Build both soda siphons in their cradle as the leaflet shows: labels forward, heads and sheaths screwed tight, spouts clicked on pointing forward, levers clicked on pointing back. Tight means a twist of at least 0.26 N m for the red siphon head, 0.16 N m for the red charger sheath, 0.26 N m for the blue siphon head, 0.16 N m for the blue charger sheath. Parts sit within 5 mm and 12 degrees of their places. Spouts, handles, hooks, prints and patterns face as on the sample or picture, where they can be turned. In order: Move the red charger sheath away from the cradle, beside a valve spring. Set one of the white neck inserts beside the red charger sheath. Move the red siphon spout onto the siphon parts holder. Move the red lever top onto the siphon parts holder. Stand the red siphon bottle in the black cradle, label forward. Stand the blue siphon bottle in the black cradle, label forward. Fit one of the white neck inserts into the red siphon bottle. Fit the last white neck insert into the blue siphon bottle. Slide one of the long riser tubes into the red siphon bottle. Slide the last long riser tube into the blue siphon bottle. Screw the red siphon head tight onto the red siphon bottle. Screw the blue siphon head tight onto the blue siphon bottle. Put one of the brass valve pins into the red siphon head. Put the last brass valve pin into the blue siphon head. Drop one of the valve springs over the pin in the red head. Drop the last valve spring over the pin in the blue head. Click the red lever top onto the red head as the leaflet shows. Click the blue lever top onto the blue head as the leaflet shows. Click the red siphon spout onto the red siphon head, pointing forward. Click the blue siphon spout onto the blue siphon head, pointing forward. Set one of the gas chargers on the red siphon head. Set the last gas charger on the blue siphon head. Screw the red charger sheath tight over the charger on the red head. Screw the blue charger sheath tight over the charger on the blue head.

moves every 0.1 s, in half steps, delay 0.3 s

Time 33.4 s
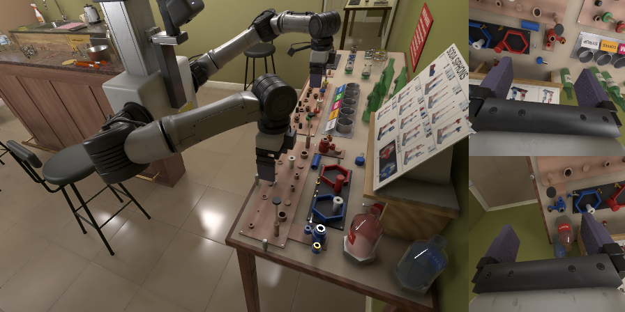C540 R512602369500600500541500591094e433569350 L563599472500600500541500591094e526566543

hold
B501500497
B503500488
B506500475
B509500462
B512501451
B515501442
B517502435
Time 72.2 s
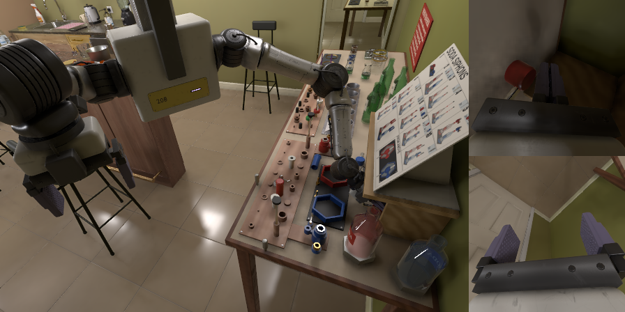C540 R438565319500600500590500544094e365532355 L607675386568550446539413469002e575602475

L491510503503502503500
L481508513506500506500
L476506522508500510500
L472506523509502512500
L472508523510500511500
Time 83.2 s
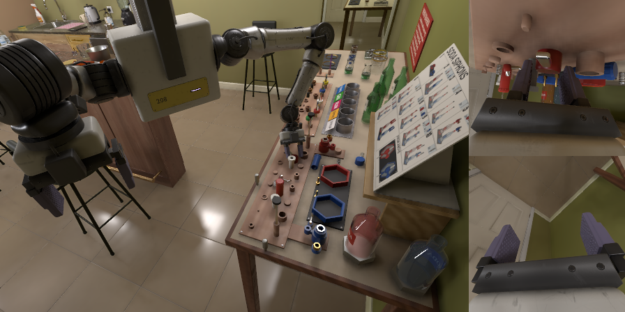C540 R438565319500600500590500544094e365532355 L544676457507578438599500510042e574578529

L509442484
L515446452
L523450422
L525454406
L528456401
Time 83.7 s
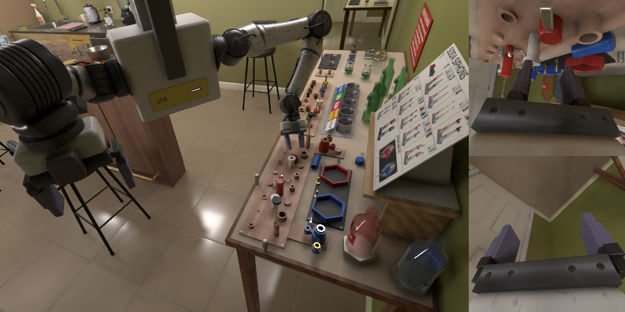C540 R438565319500600500590500544094e365532355 L545663456507578438599499510042e572570534

L528456401
L526454401
L526454401
L528454401
L528456401
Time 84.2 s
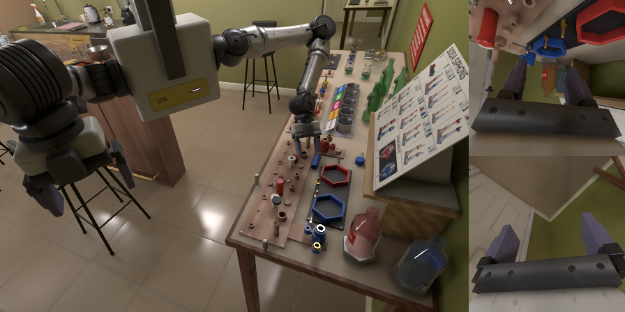C540 R438565319500600500590500544094e365532355 L552650431507578438599499510057e575574527

L528456402
L527454403e513516425
L526454401498500501500
L528454401
L528456401500500500500
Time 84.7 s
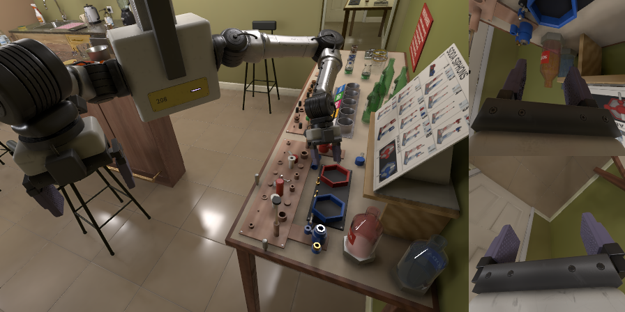C540 R438565319500600500590500544094e365532355 L560638404507578438599499510057e579583511

L528456401
L528454401
L527456403502500499500e493492409
L528458402506500500500
L527468411515502499500
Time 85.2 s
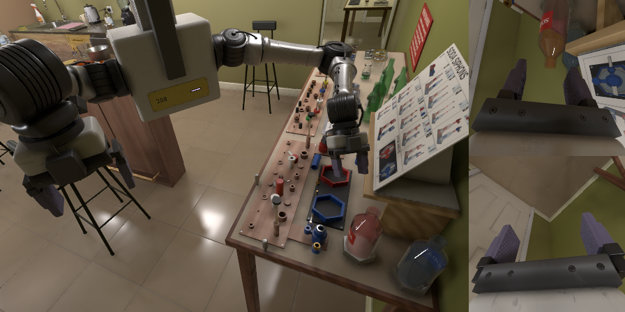C540 R438565319500600500590500544094e365532355 L567626376506578438600500510057e581586487

L520484427525504499500
L513502453533506498500
L506516481536506500500
L503524501538506499500
L501528508539506501500
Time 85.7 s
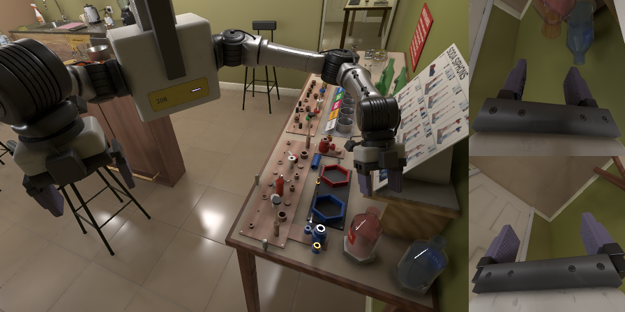C540 R438565319500600500590500544094e365532355 L574618353505586450600499507057e576583460

L498526507537506502500
L498526507537508502500
L500532506535508502500
L499538504527504503500
L499538504517502500500
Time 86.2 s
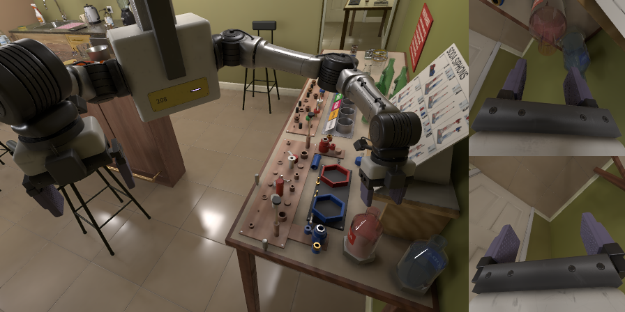C540 R438565319500600500590500544094e365532355 L574625353501599486600499499057e567581441

L499532504508502499500
L501522502
hold
hold
hold
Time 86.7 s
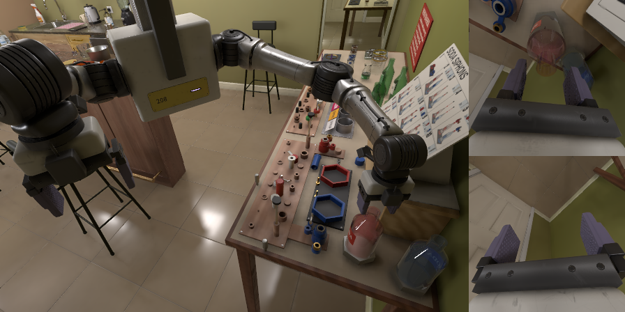C540 R438565319500600500590500544094e365532355 L574633354500600500600500496057e563583435

L499506498
L499514496
L497522499
L498526501e498506501
L500524500
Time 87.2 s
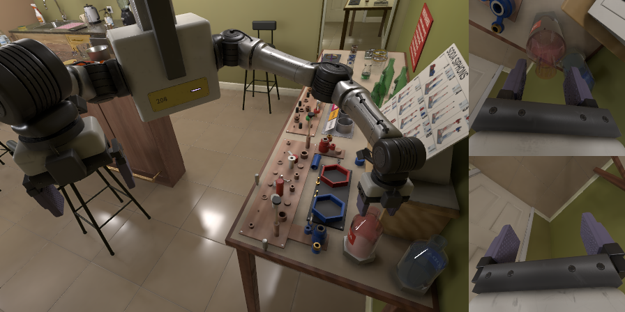C540 R438565319500600500590500544094e365532355 L574635354500600500600500496057e562584435

L500516500
L500508500
hold
hold
L500500500500500500469
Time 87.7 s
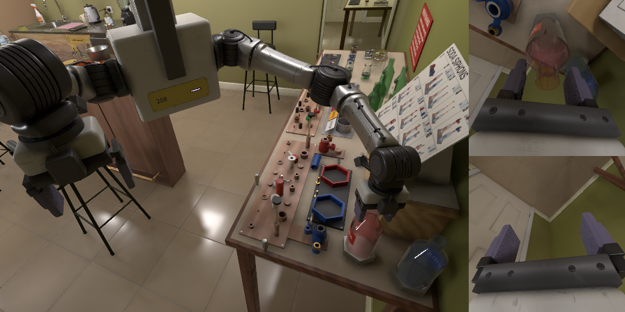C540 R438565319500600500590500544094e365532355 L573640354500600500600500496057e561586434

hold
hold
hold
hold
hold
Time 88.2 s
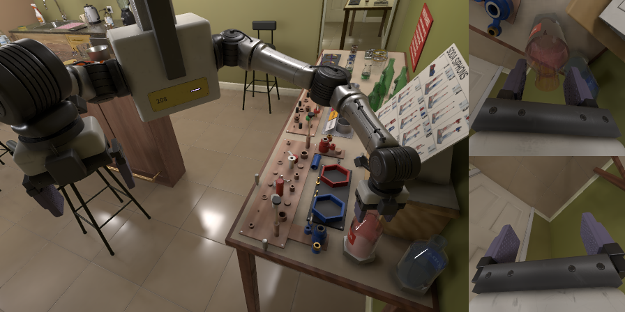C540 R438565319500600500590500544094e365532355 L574640354500600500600500496050e561586434

hold
hold
hold
L500500500500500500496
hold
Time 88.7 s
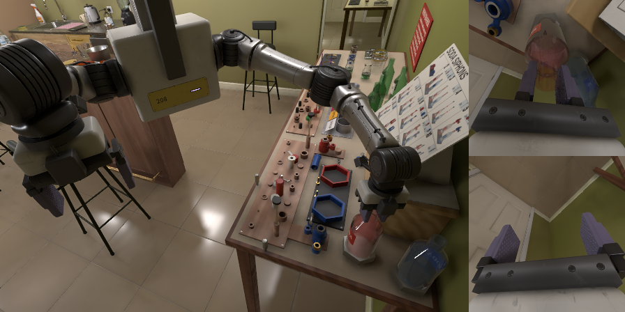C540 R438565319500600500590500544094e365532355 L574640354500600500600500496030e561586434

hold
hold
hold
hold
hold
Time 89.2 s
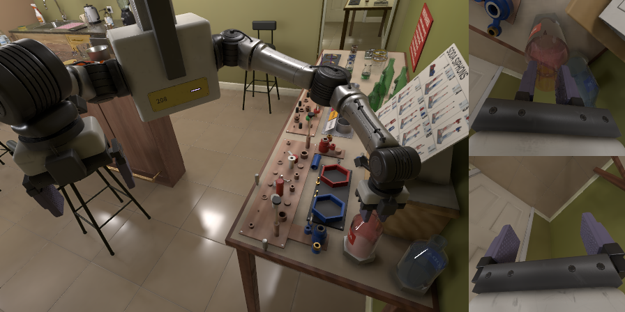C540 R438565319500600500590500544094e365532355 L574640354500600500600500496030e561586434

L500490500
L498478501
L494454502
L488436507
L473418518
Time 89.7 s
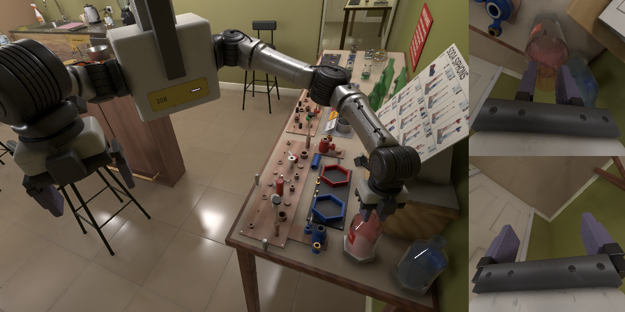C540 R437565319500600500590500544094e365532355 L573639354500600500600500496030e562585434

L457416533498502501500
L449416540498504501500e531462540
L448418544500504500500
L455426559500504500500
L468440575500504500500
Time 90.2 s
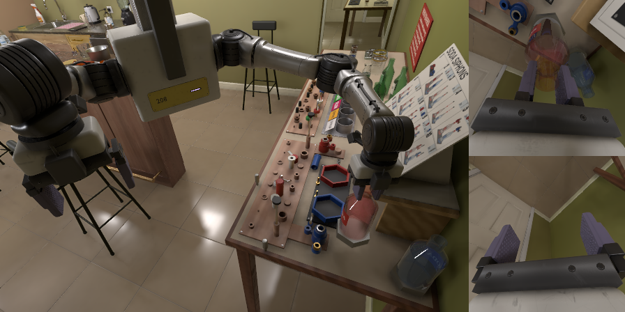C540 R438565319500600500590500544094e365532355 L566621360500600500600500495030e567579440

L491468593500504500500
L510494598500504500500
L525516599501504502500
L535528596501504502500e527506603
L539532595500504500500e521502605
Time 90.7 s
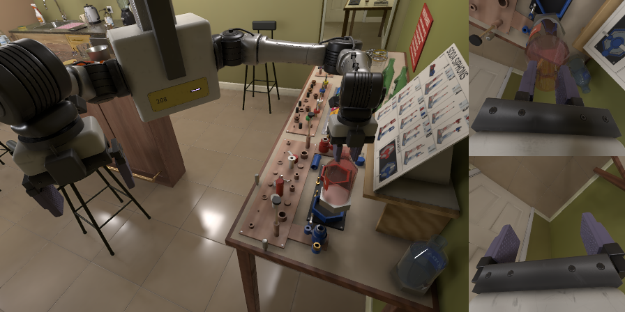C540 R438565319500600500590500544094e365532355 L559607382500600500600499491030e577573461

L540534594
L540536592502504499500
L542534591
L541532589501502502500
L538532586501504502500
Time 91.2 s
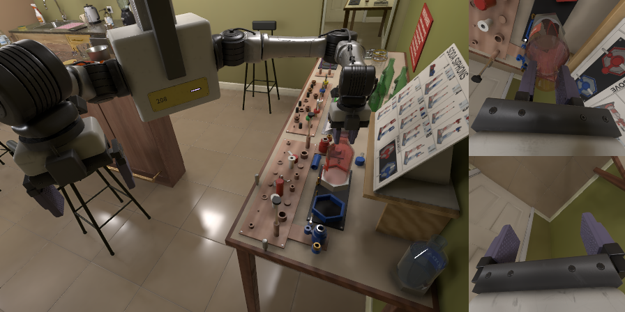C540 R438565319500600500590500544094e365532355 L569617408500600500599500487030e582575488

L530536572
L522538554
L513530529502500499500
L506520511
L503508501
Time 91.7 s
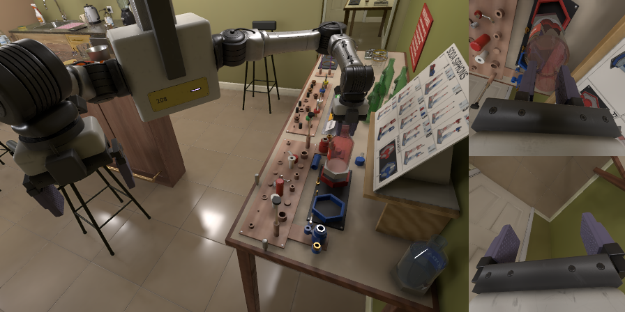C540 R438565319500600500590500544094e365532355 L577626427499600499599501485030e581574508

hold
hold
hold
hold
hold
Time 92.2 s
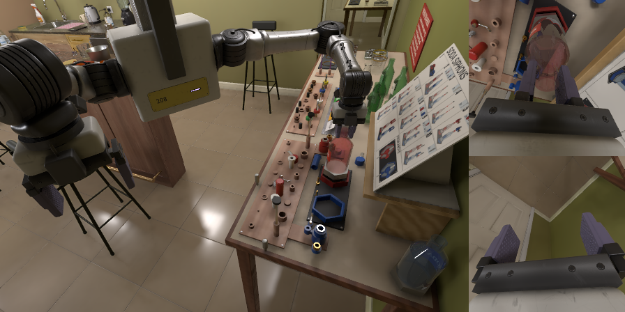C540 R438565319500600500590500544094e365532355 L578631430500600500599500485030e580575511

L502502499499502498500
L504506499
L504510499
L502514499
L500520500
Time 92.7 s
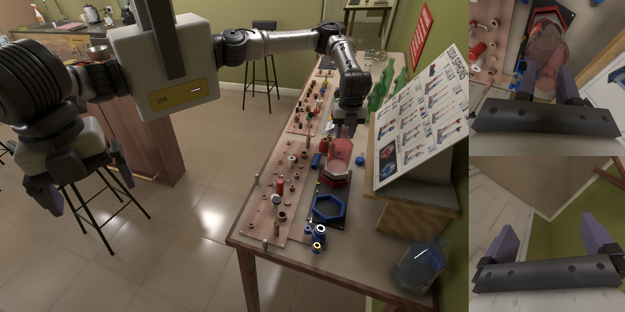C540 R438565319500600500590500544094e365532355 L578632430500600500599499484030e580575511

L500526500
L500528500
L500518500
L502502499
L502498499
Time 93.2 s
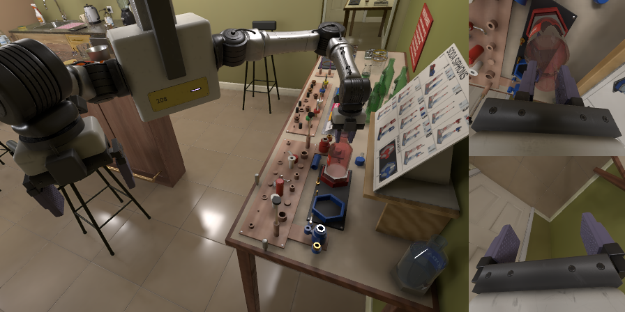C540 R437565319500600500590500544094e365532355 L578638430500600500599500484030e580577510

hold
hold
L500500500500500500513
hold
hold
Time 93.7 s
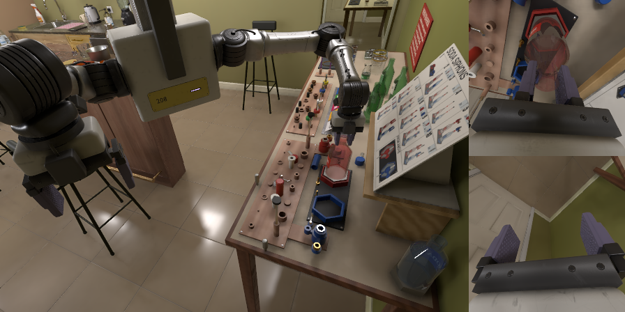C540 R438565319500600500590500544094e365532355 L579639430500600500599500484030e580577510

hold
hold
hold
L500494500
L500482500
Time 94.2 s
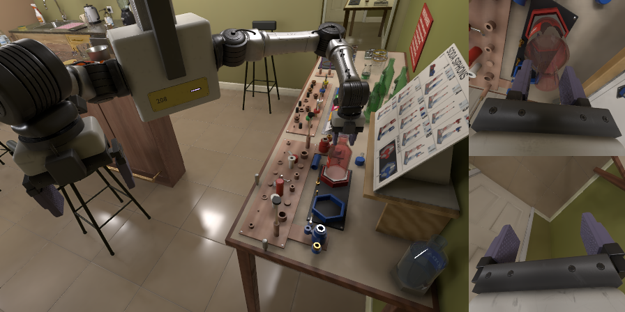C540 R438565319500600500590500544094e365532355 L579639430500600500599500484043e580577510

L500464500
L500444500
L502440499
L503454501
L500474500
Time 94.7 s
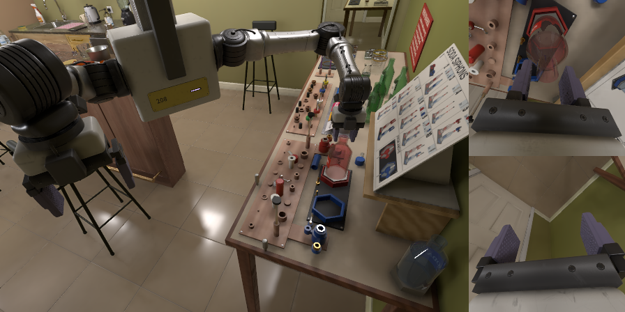C540 R438565319500600500590500544094e365532355 L578631430500600500599500484043e580575511

hold
hold
L500500500
hold
B500500497
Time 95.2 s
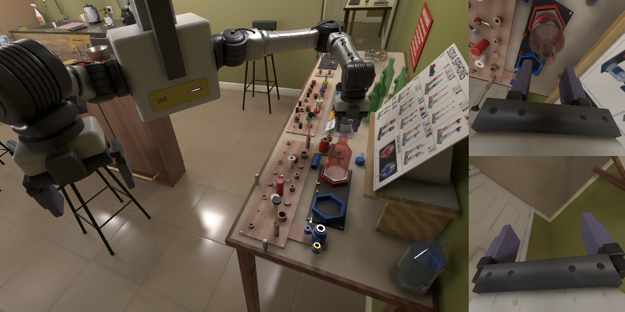C540 R438565319500600500590500544094e365532355 L579624430500600500599500484043e580574512

B500500487
B500500472
B500500458
B500500446
B500500437
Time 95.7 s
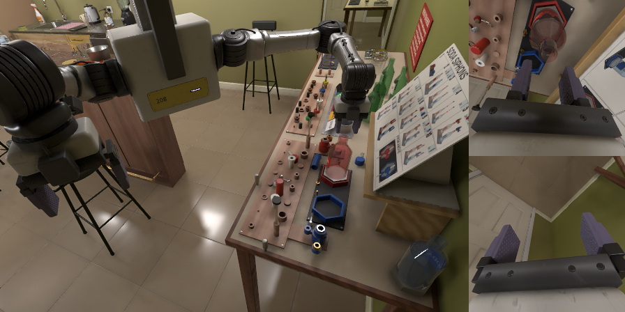C540 R431565319500600500591500541094e361532358 L577624424500600500598500480043e582574505

B499500431
B499500428
B500500428
B501500431
B500500438
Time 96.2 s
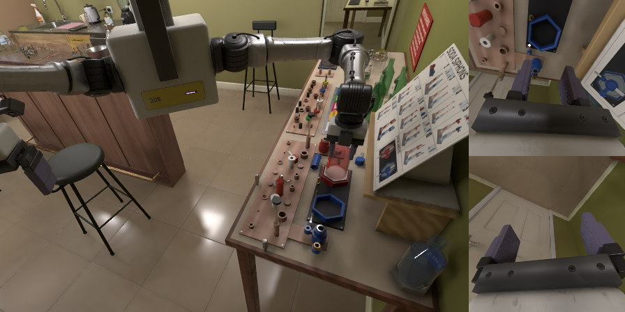C540 R399565323500600500598500520094e340532373 L563624395500600500592500460043e585574478

B500500447
B500500458
B500500472
B500500486
hold
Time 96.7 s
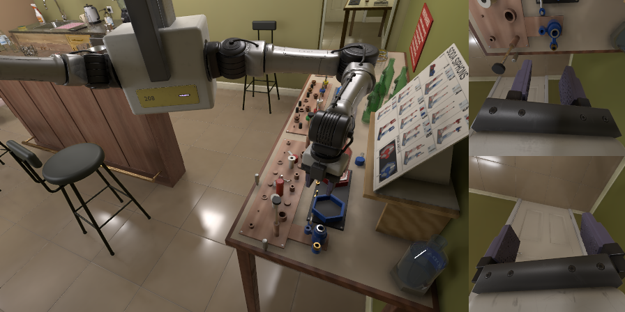C540 R364565335500600500600500497094e318532398 L540625366500600500580500440043e581574440

hold
hold
hold
hold
hold
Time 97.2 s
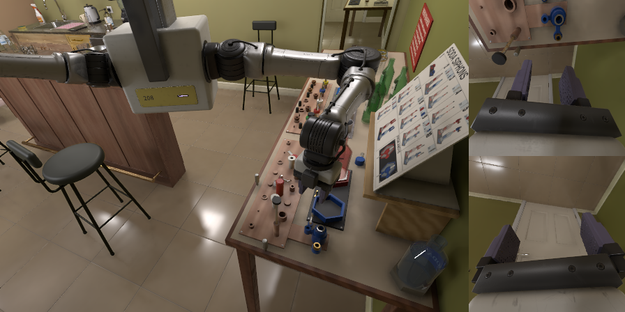C540 R359565337500600500600500493094e314532405 L537624362500600500577500437043e579574432

L507500495500502500514
L516500490501504497500
L532500482502506495500
L547500472502510495500
L565502462502516495500
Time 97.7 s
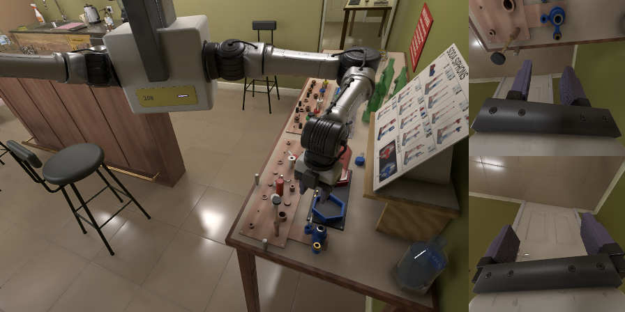C540 R359565337500600500600500493094e314532404 L538624362500600500577500436043e579574432

L577502453504518492500
L585502448505520490500
L591500446507520489500
L595502446507522489500
L595502446507522489500
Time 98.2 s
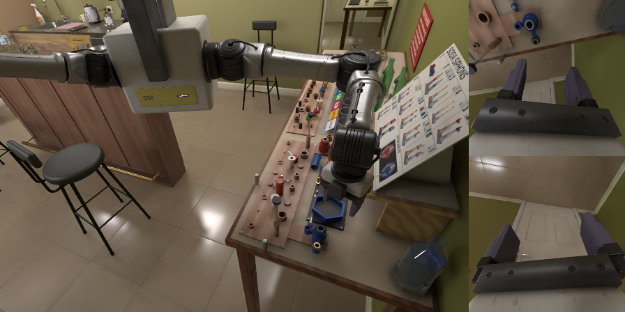C540 R359565337500600500600500493094e314532405 L556625350507600503566498425057e577575427

L596502448507522489500
L597504452507522489500e473498450
L598506460507520489500
L593506470507518491500
L575520483505514492500
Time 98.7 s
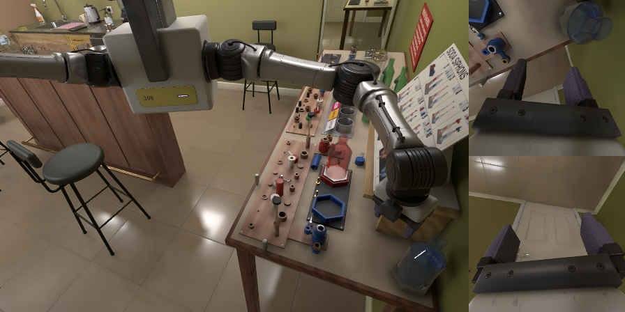C540 R359565337500600500600500493094e314532405 L580626338516598508551498414057e572577417

L557530492504510494500
L533530498503506497500
L516522498499504498500
L506512498
hold
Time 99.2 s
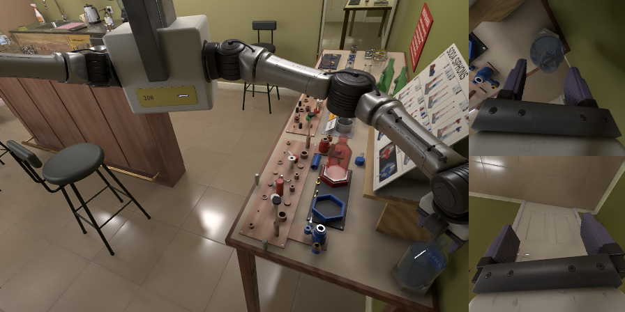C540 R359565337500600500600500493094e314532404 L600630332523597511539501408057e565578405

hold
L500500500
L501502502
L501508502
L503514501500498500500
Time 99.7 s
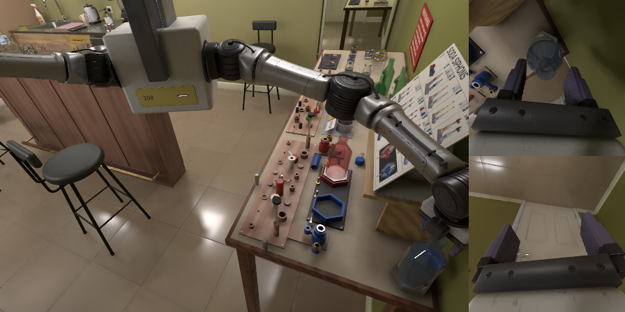C540 R359565337500600500600500493094e314532404 L601633332524597510538500408057e564579404

L505522502
L507528502
L505524502
L505518502
hold
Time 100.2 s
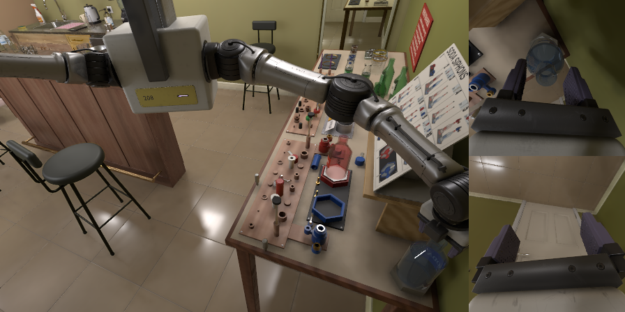C540 R359565337500600500600500493094e314532404 L602636333524597510539500408057e564581404

L500502500
hold
L500500500499500498469
hold
hold
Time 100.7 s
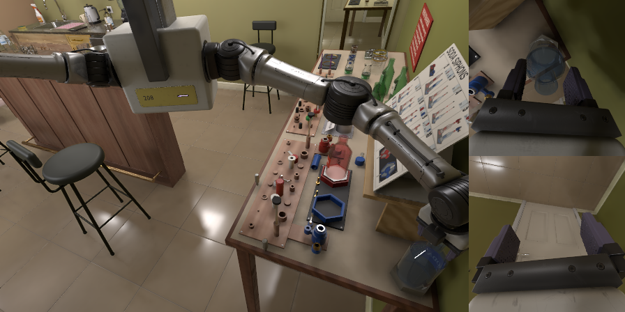C540 R359565337500600500600500493094e314532404 L603640333524597510539500408057e563583404

hold
hold
hold
hold
hold
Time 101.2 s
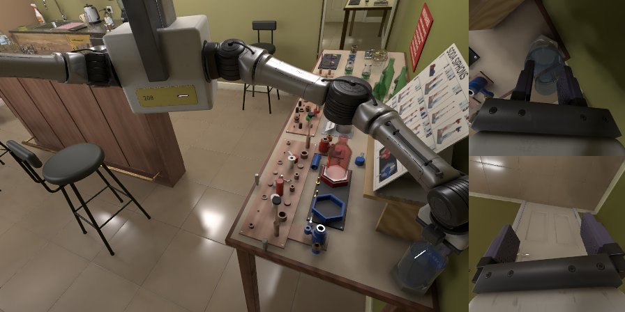C540 R359565337500600500600500493094e314532404 L603640333524596510539500408030e563583404

L500500500500500500496
hold
hold
hold
hold
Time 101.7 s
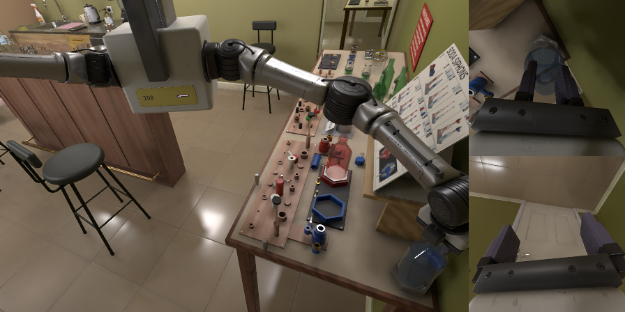C540 R359565337500600500600500493094e314532404 L603640333524596510539500408030e563583404

hold
L500490500
L498478501
L487462498
L471452496
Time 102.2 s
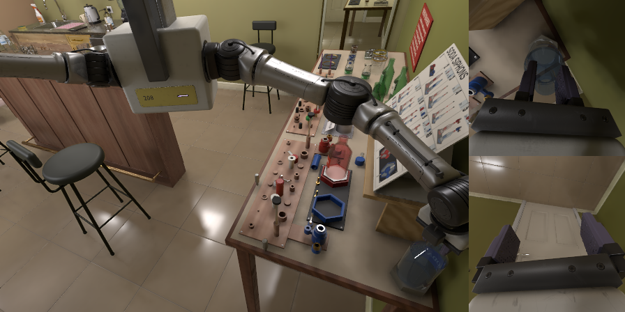C540 R359565337500600500600500493094e314532404 L603639333524596510539500408030e563582404

L440464494
L414480493e512490517
L400492494501498502500e506494511
L397492499499494503500e505496509
L398484513494480502500e512492515
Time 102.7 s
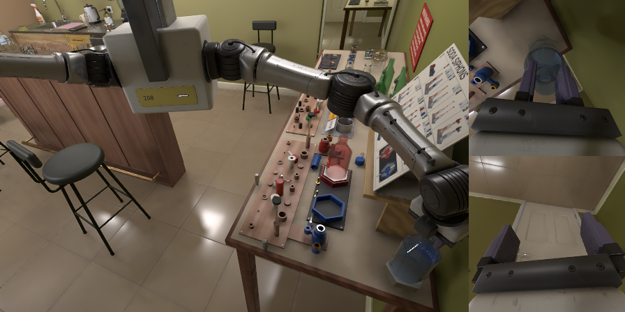C540 R359565337500600500600500493094e314532404 L593631332525596510539499408030e566579407

L405476532491464503500
L427466550489450506500
L449460563488438509500
L466458570488432509500
L473458572490430508500
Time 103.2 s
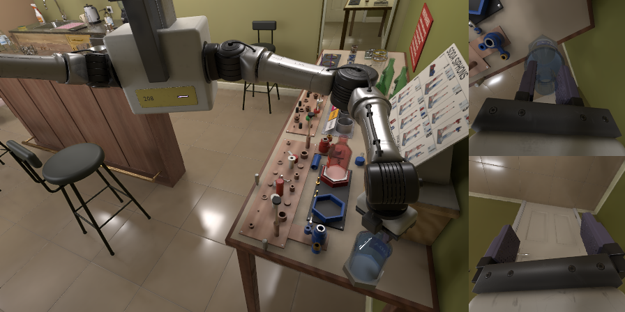C540 R359565337500600500600500493094e314532405 L566627337521597509556496417030e569578412

L475458571490430508500
L475458571492430507500
L477458572495430508500
L477458572495428508500
L477458570496428508500
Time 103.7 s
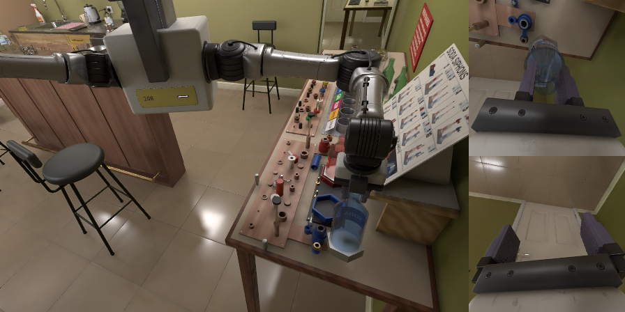C540 R359565337500600500600500493094e314532405 L557616356508599508594495467030e577574428

L476460568499430509500
L483470564499430509500
L491484558501430508500
L500504553503430509500
L508522546504430511500
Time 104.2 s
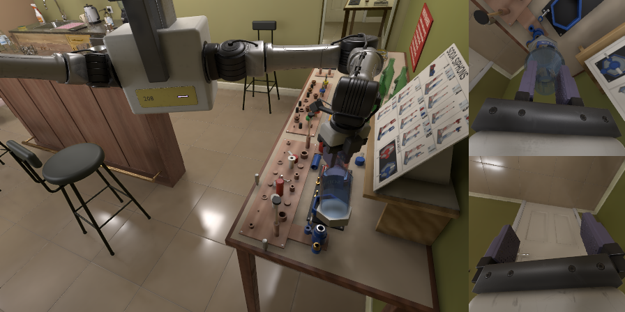C540 R359565337500600500600500493094e314532405 L550606377495600507592502538030e583568449

L519540536508432510500
L528554530509432507500
L530560523509436507500e498496537
L529558521509444507500
L523554515508458505500
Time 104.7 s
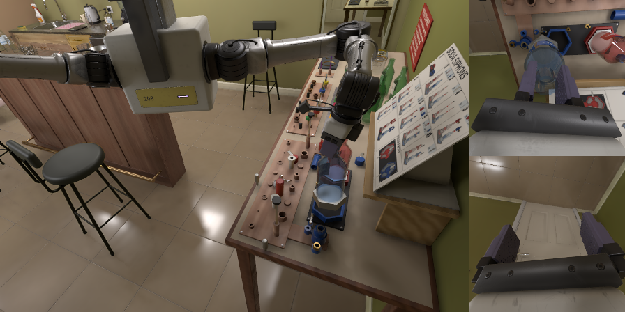C540 R359565337500600500600500493094e314532405 L553614389481598505550505587030e583563465

L517548511508470504500
L510534505504484501500
L505522502502494499500
L502510499
hold
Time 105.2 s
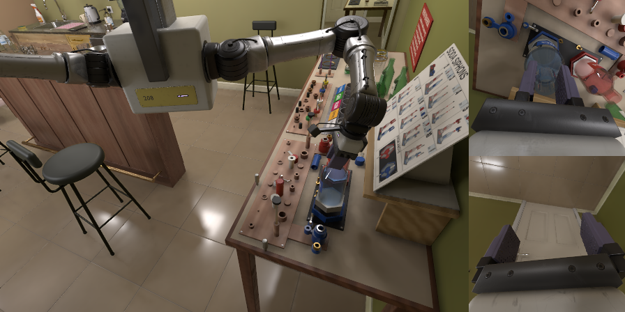C540 R359565337500600500600500493094e314532405 L558628392475597504516500599030e583563469

hold
hold
hold
hold
L503502501
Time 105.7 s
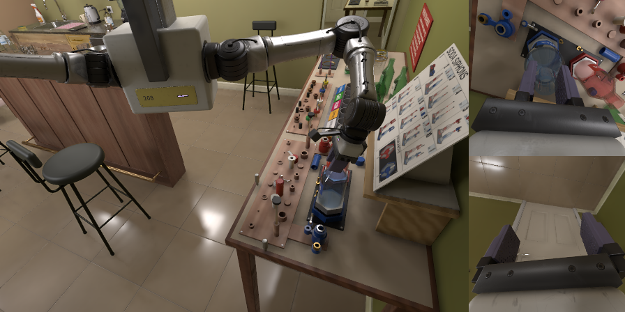C540 R359565337500600500600500493094e314532405 L559630392475597504515500599030e583563468

L504506501499500503500
L504510501
L503512501
L500520500
L500526500
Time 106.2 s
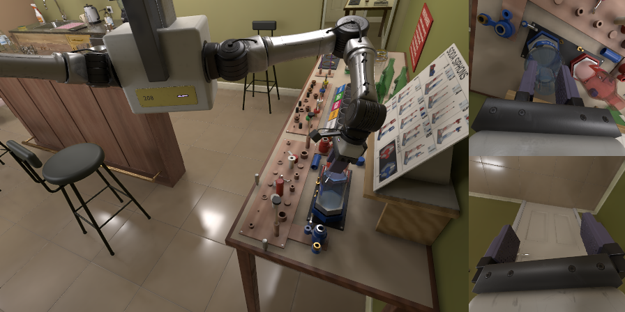C540 R359565337500600500600500493094e314532404 L559631393474596504515500599030e583563468

L499522498
L500512500
L500504500
hold
hold
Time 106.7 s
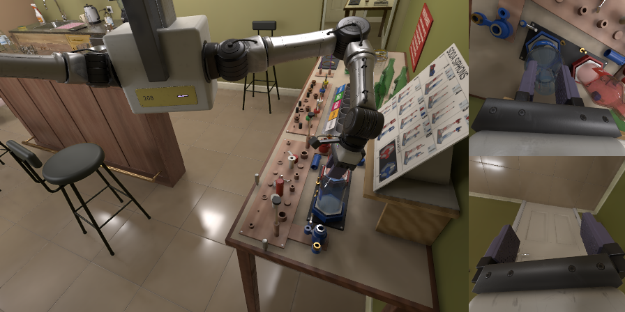C540 R359565337500600500600500493094e314532404 L559637393474596504515500599030e583564466

L502500499500500500513
hold
hold
L500500500
hold
